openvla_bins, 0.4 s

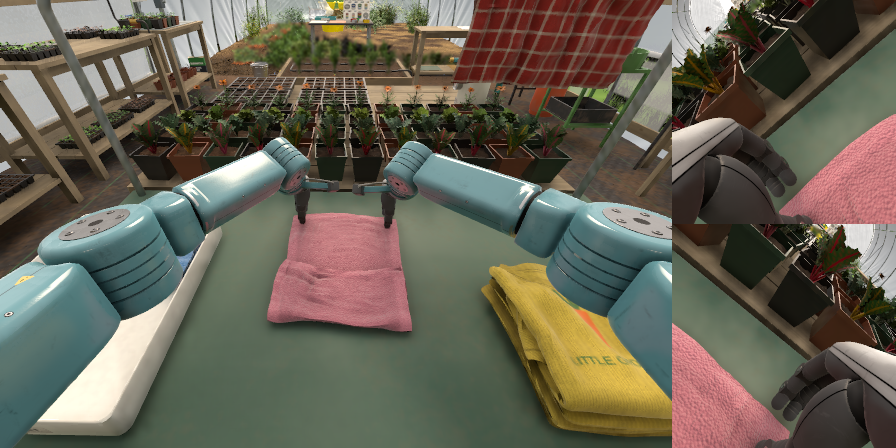R 124 -17 689, 0 75 66, 14 -66 74, 30, tips 15 24 124, 21 69 125, 4 69 125. L -82 -28 702, 0 75 66, 8 66 -75, 30, tips 15 -24 124, 21 -69 125, 4 -69 125. Base. Head 0 40. Camera 452, 0 -77 -64

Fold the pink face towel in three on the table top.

127 130 130 128 128 128 80 128 128 128 128 128 128 128 128 128 128 132 132 128 128 128 80 128 128 128 128 128 128 128 128 128 128 128 128 128 128
